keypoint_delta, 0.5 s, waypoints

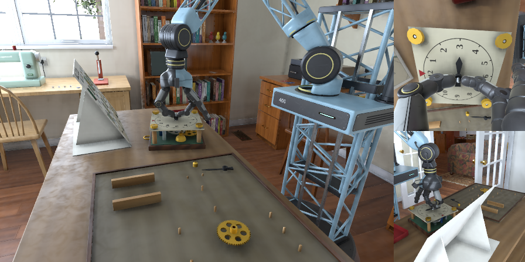R -70 303 888, 0 100 0, 99 0 11, 8, tips 0 -19 158, 30 112 166, 0 13 160, -30 113 166. Base. Camera 396, 1 38 93, 100 -2 0

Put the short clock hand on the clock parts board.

R500472500508501501492501499t500502499i500498501m500497499r500498501 B500500500
